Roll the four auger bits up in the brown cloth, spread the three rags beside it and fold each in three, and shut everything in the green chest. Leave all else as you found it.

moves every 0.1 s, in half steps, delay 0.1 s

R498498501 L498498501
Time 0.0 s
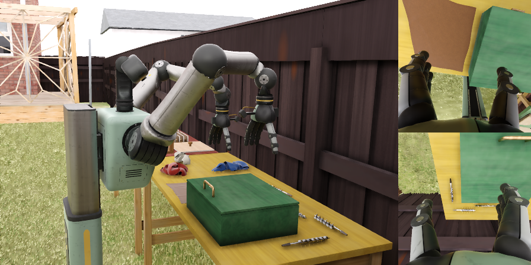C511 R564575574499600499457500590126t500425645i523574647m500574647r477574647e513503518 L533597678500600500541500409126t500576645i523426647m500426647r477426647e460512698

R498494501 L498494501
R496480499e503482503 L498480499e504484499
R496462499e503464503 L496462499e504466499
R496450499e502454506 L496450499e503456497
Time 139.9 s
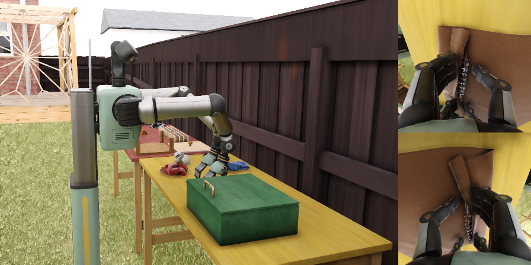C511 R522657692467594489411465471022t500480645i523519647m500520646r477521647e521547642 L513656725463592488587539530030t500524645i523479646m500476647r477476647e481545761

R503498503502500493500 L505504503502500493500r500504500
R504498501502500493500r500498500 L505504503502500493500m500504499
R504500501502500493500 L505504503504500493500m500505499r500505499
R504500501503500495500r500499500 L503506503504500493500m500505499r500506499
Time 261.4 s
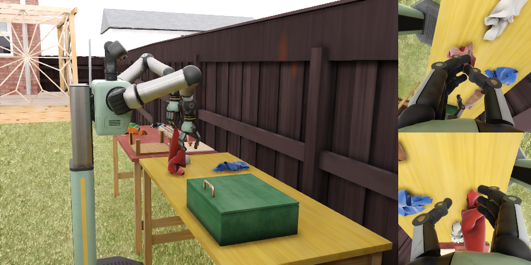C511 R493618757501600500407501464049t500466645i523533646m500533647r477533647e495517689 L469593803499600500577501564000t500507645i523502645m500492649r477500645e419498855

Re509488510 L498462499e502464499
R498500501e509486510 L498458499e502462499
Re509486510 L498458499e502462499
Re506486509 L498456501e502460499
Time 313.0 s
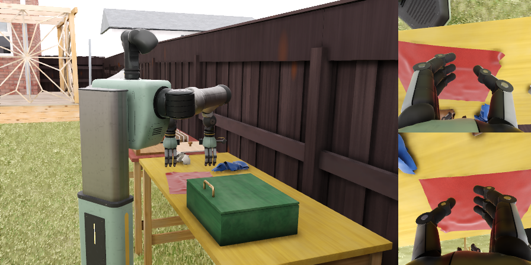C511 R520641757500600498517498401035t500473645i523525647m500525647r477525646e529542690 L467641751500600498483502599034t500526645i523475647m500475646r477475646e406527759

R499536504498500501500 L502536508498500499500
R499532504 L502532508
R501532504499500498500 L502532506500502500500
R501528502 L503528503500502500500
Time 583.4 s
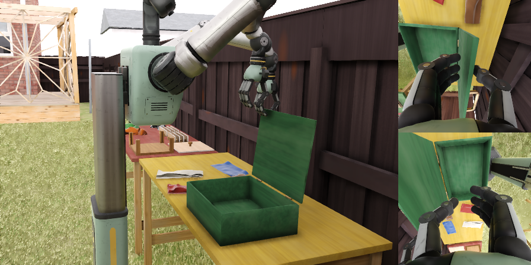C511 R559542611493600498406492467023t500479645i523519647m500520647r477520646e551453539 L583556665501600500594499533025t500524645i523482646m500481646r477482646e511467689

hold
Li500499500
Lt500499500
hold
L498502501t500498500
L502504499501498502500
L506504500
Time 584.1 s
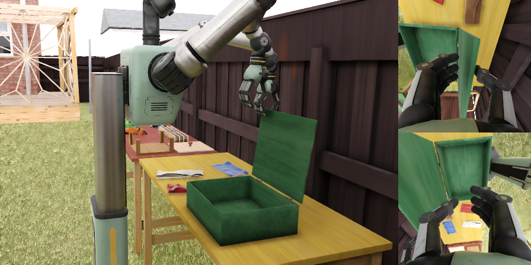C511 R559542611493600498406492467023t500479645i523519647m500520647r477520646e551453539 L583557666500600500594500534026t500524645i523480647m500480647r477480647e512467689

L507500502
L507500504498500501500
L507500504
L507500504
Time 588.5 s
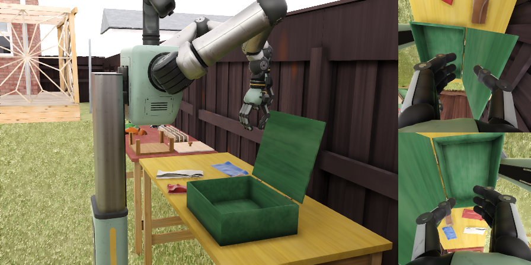C511 R561565610496600499406496466033t500473645i523525647m500525647r477525646e559464542 L573551660499600500594501535034t500526645i523476647m500475647r477475647e507463693

R499530498 L448528474500498500500
R500530500499498498500 L449530472
R500530500 L452534473499500498500e498510515
R499530498501500498500 L461542477
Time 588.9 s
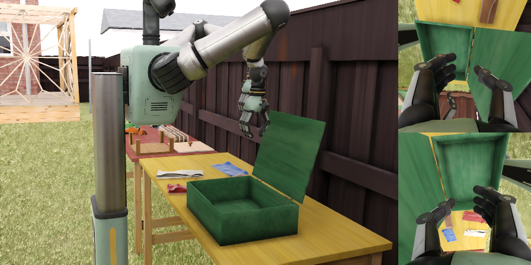C511 R561572610497600499406497465033t500473645i523525647m500525647r477525646e562467543 L562558654500600500593500536034t500526645i523476647m500475647r477475647e505465699

R499530498 L467548478500500500500
R501532498501500498500 L471554477
R502530499 L476556477
R499530498 L476560479
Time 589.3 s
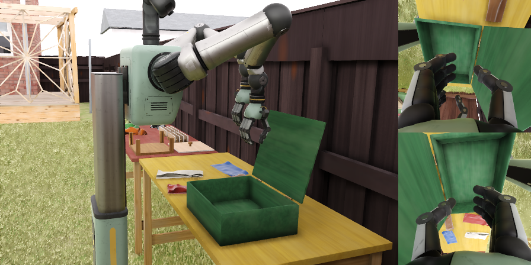C511 R562579610498600499406498465033t500473645i523525647m500525647r477525646e564472545 L557570649500600500593500536034t500526645i523476647m500475647r477475647e508471700

R499530498501500498500 L477558481
R499530498 L476558479
R499530498e505514513 L476556479
R499530498499500498500 L476558479
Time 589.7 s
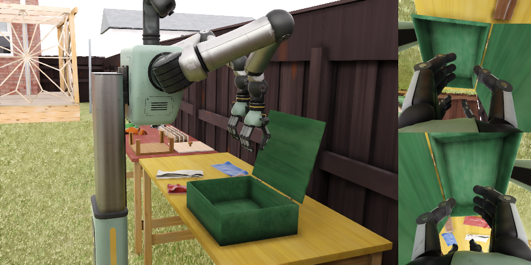C511 R562586610499600500406499465033t500473645i523525647m500525647r477525646e566475546 L552583645500600500593500536034t500526645i523476647m500475647r477475647e512478700

R499528498 L477554481e520528489
R498518501501498498500 L484534488
hold
R498498499500500500500
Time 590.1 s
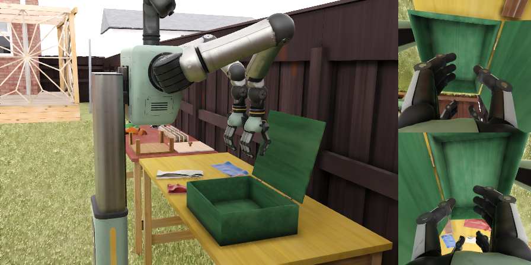C511 R563591610500600500407500464033t500473645i523525647m500525647r477525646e566477547 L549591642500600499593500536034t500526645i523476647m500475647r477475647e515482698

hold
hold
hold
hold
R496498501 L499500502
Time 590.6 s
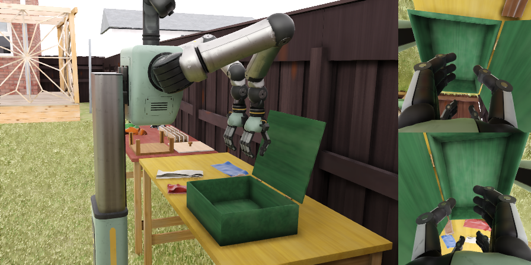C511 R563590610500600500407500464033t500473645i523525647m500525647r477525646e566477547 L549590642500600499593500536034t500526645i523476647m500475647r477475647e515482698

L499500504
R496498501
hold
hold
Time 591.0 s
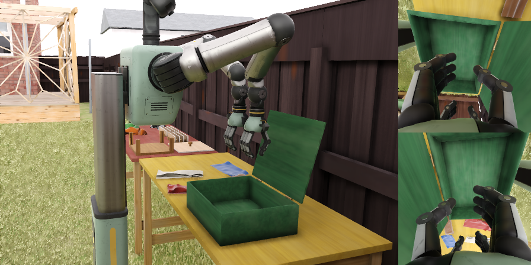C511 R562590610500600500407500464033t500473645i523525647m500525647r477525646e566477548 L549591643500600499593500536034t500526645i523476647m500475647r477475647e514482699

L498498499
B500502500
B501509500
B503519500
B504530500
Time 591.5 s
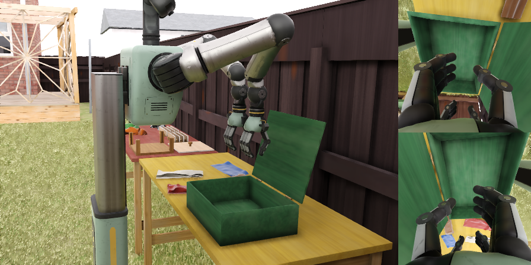C511 R562590612500600501407500464033t500473645i523525647m500525647r477525646e566477552 L549590645500600500593500536034t500526645i523476647m500475647r477475647e514482702

B505539500
B507548500
B508554499
B509560499
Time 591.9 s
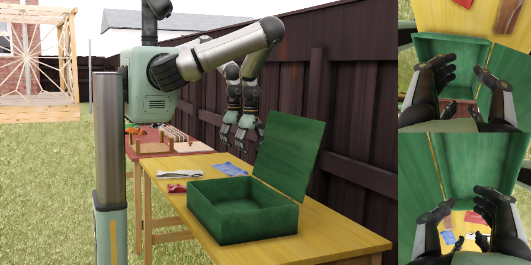C511 R557590634500600500407500464033t500473645i523525647m500525647r477525646e561477571 L544591667500600499593500536034t500526645i523476647m500475647r477475647e509482722

B509564499
B509566500
B509565500
B509564500
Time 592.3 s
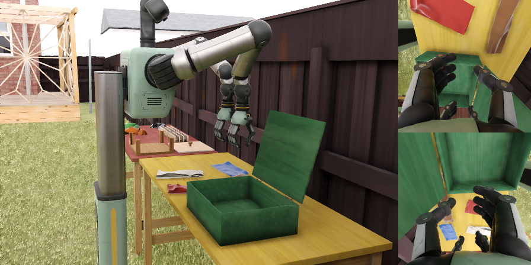C511 R550590664500600500406500465033t500473645i523525647m500525647r477525646e555477599 L537591697500600499593500535034t500526645i523476647m500475647r477475647e503482750

B508560499
B508556500
B507549500
B506540500
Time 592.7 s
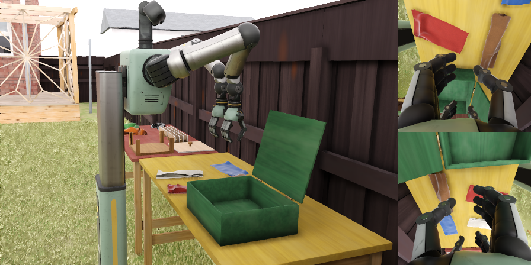C511 R546590686500600500406500465033t500473645i523525647m500525647r477525646e550477623 L533591718500600499593500535034t500526645i523476647m500475647r477475647e498482774

B504530499
B503520500
B501510500
hold
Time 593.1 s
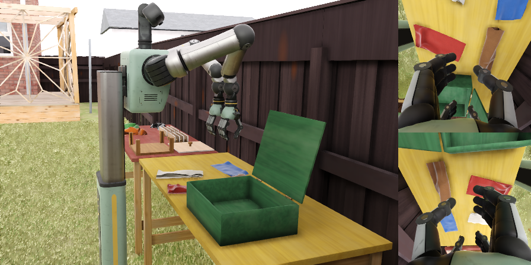C511 R544590695500600500406500465033t500473645i523525647m500525647r477525646e548477631 L531591728500600499594500535034t500526645i523476647m500475647r477475647e496482783

hold
hold
hold
hold
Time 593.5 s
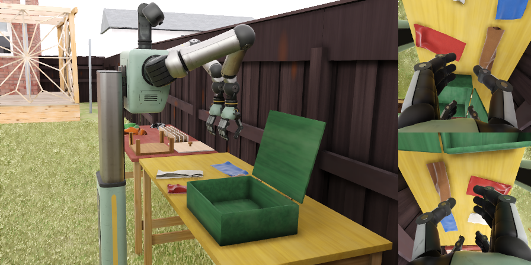C511 R544590694500600500406500465033t500473645i523525647m500525647r477525646e547477632 L531590726500600500594500535034t500526645i523476647m500475647r477475647e496482783

hold
hold
hold
hold
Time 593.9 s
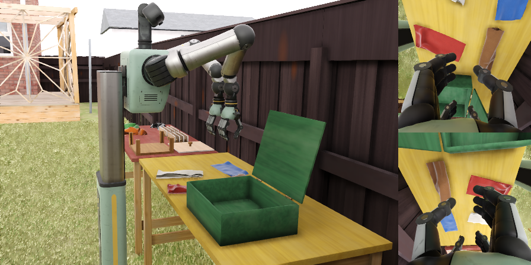C511 R544590694500600500406500465033t500473645i523525647m500525647r477525646e547477632 L531591727500600499594500535034t500526645i523476647m500475647r477475647e496482783

R498500499 L498500499
R498512501e501514502 L498512501e502514499
R498528501e501532502 L498528501e502532499
R498542501e502546501 L498542501e502546499
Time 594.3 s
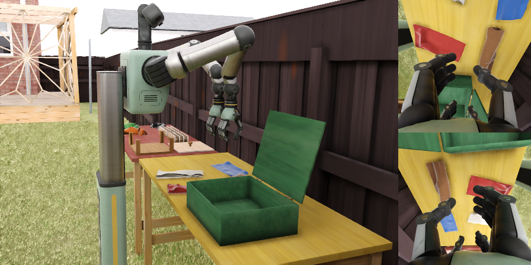C511 R544594694500600500406500465033t500473645i523525647m500525647r477525646e548480632 L531594727500600499594500535034t500526645i523476647m500475647r477475647e496485783

R498548501e503550503 L498550501e504550499
R498548499e503548503 L498548499e504548499
R498542499e501544502 L498542499e502544499
R498530499e498536499 L498530499e498536501
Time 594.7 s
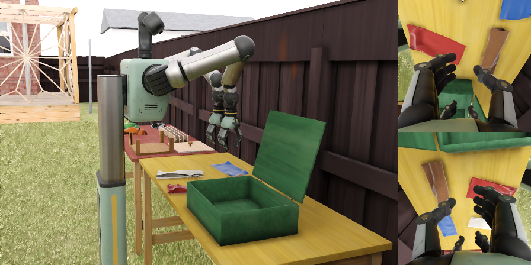C511 R544604694500600500406500465033t500473645i523525647m500525647r477525646e548490632 L531604727500600499594500535034t500526645i523476647m500475647r477475647e497495783

Re498522499 Le496522501
hold
hold
hold
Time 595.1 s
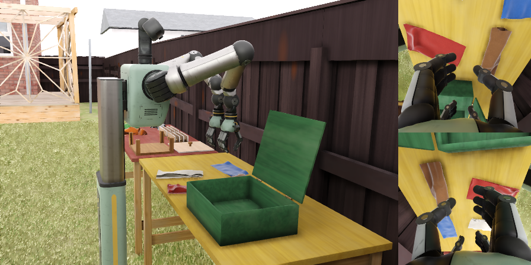C511 R544605694500600500406500465033t500473645i523525647m500525647r477525646e547492632 L531606727500600499594500535034t500526645i523476647m500475647r477475647e496497783

hold
R508512508t500499500i500501500m500502500r500501500 L510512508t500501500i500499500m500499500
R519524516t500495500i500505500m500505500r500505500 L521524515t500504500i500495500m500496500r500496500
R526528520t500492500i500508500m500508500r500508500 L525528518t500508500i500492500m500492500r500493500
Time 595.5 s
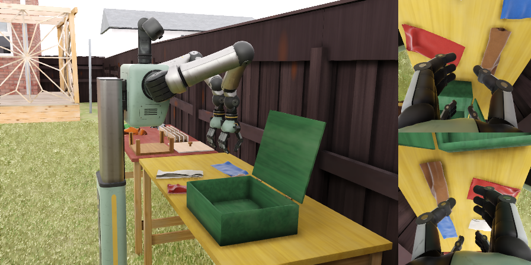C511 R546608696500600500406500465036t500472645i523526647m500526647r477526647e548495634 L533608728500600499594500535036t500527645i523474647m500474647r477474647e497499783

R526526520t500489500i500511500m500510500r500511500 L525526518t500511500i500490500m500490500r500490500
R523526519t500488500i500512500m500512500r500512500 L525526518t500512500i500489500m500489500r500489500
R523526519t500487500i500512500m500512500r500512500 L525526516t500512500i500488500m500488500r500488500
R523526519t500487500i500512500m500512500r500512500 L525526516502502499500t500513500i500488500m500488500r500488500
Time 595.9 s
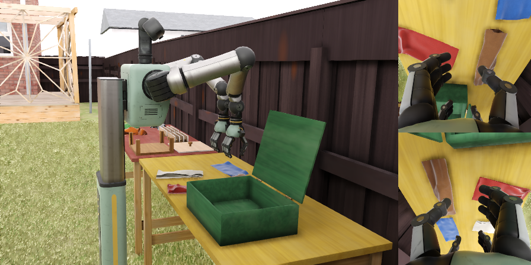C511 R552614700500600500406500465061t500460645i523539647m500539647r477539647e550499639 L540615732500600499593501535059t500539645i523462647m500462647r477462647e499504782

R525526518t500487500i500512500m500512500r500512500 L525526516t500513500i500488500m500488500r500488500
R525526518t500487500i500512500m500512500r500512500 L525526516t500513500i500488500m500488500r500488500
R524526521500502500500t500487500i500512500m500512500r500512500 L525526518t500513500i500488500m500488500r500488500
R523524519t500487500i500512500m500512500r500512500 L525524516t500513499i500488499m500488499r500488499
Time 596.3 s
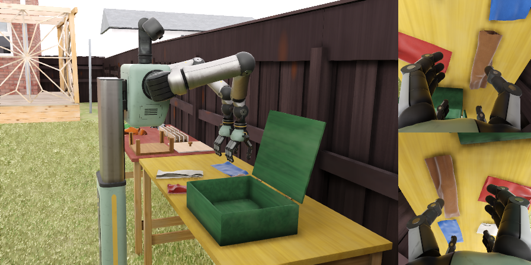C511 R558620704499600500406499465089t500446645i523553647m500553647r477553647e550505644 L546621736499600500594501535088t500553646i523448647m500448647r477448647e501508781

R523526519t500487500i500511500m500512500r500512500e506540517 L525524516t500513499i500488499m500488499r500488499
R523526517501500498500t500489500i500510500m500510500r500510500e506542515 L522526515t500511500i500491500m500491500r500491500
R522526515m500507499 L524526512t500508500i500494500
R521528511m500503499 L523526510
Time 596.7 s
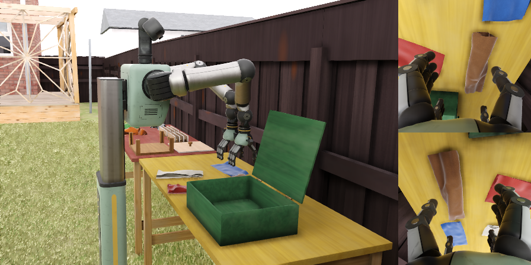C511 R563626708500600500406500466115t500433645i523566647m500566647r477566647e551512647 L552626740500600500594500535113t500566645i523435647m500436647r477436647e503513779

R520528507 L520528507t500501500
R520528505e502534514 L520528505
R522528505e503542510 L519528503e511538487
R519530503e502542508 L521528503e511540487
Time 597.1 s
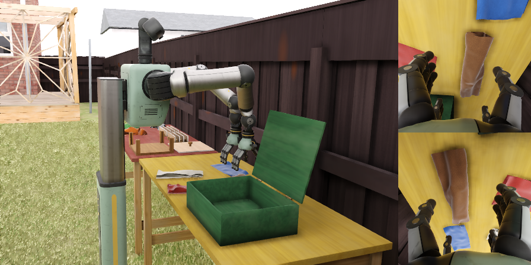C511 R568633710500600500406500466117t500432645i523567647m500567646r477567647e552518650 L557633741500600500594500535114t500567645i523435647m500435647r477435647e505519776

R519528501e498534515 L519528501
R521528501 L519526503
R519530501 L519528503
R518528504 L517528502
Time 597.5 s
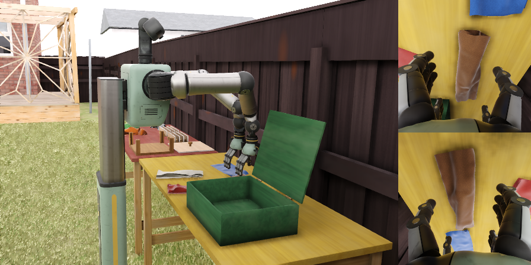C511 R573640710500600500406500466118t500431645i523567647m500567646r477567647e551524652 L561639742499600500594500535115t500567645i523435647m500435647r477435647e507525773

R515526502e499540513 L515528500
R508516500e499534504 L506516500e504528491
L500504500
R498498499
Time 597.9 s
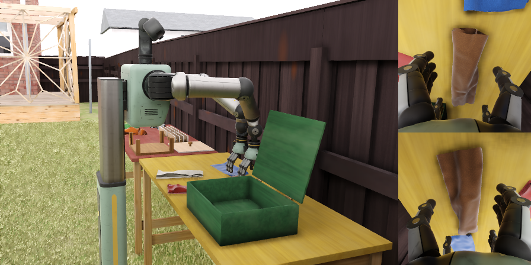C511 R576644711500600500406500466118t500431645i523567647m500567646r477567647e551530653 L564644742500600500594500535115t500567645i523435647m500435647r477435647e508529771

hold
L498496501500502500500
hold
R499504498 L499504498
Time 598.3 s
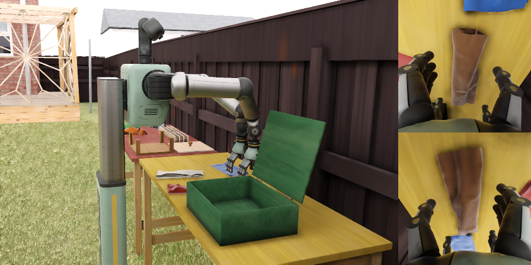C511 R575644711500600500406500466118t500431645i523567647m500567646r477567647e551530653 L564643742500600500594500534115t500567645i523435647m500435647r477435647e508529771

R499516498 L498516499
R498524499 L498524499
R498526499 L499526498
R499526498 L499526498e501536489
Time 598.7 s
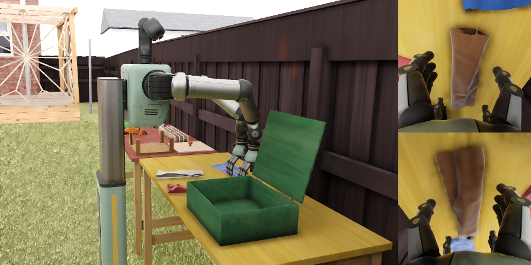C511 R576649711500600500406500466118t500431645i523567647m500567646r477567647e551533654 L564648742499600500594501534115t500567645i523435647m500435647r477435647e508533769

R499524498 L499526498
R498524499 L500526500
R498526499 L499526498
R499526496 L498524499
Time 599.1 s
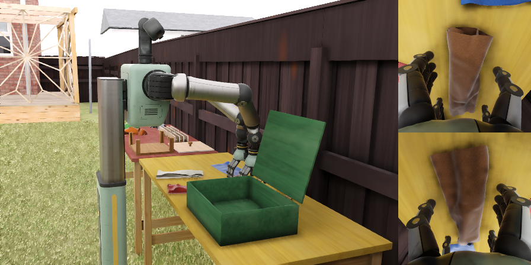C511 R576655710500600500406500466118t500431645i523567647m500567646r477567647e550537656 L565654741499600500594501534115t500567645i523435647m500435647r477435647e508539767

R499526496 L499524498
R499518498 L499520498
R498508499 L498510499499502498500
hold
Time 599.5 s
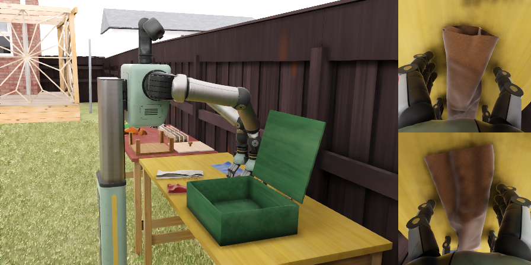C511 R576659710500600500406500466118t500431645i523567647m500567646r477567647e549541657 L565659741500600500594500533115t500567645i523435647m500435647r477435647e508542766

hold
hold
hold
hold
R498500501498502501500 L498498499500498500500
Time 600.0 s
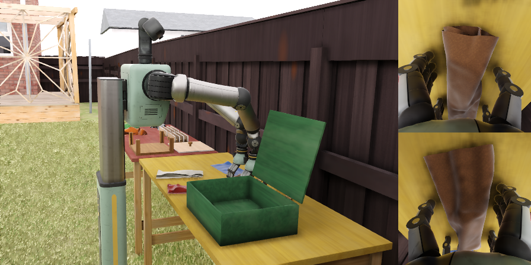C511 R576659710500600500406500466118t500431645i523567647m500567646r477567647e549540656 L565659741500600500594500533115t500567645i523435647m500435647r477435647e508542766

R498502501 L496500499
R496502499 L496502499502498499500
R498502499
L498500499500500500500
